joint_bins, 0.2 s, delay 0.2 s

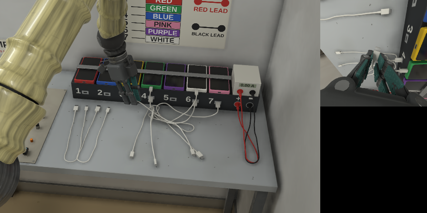R joints 124 6 16 99 -53 -45 -32, 750 -198 101, -3 -31 -95, 99 -12 1, 15. Torso joints 724. Base. Camera -232 -666 974, 72 27 -64, 37 -93 3

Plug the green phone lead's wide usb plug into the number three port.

124 129 124 124 153 145 171 0 128 128 128 128
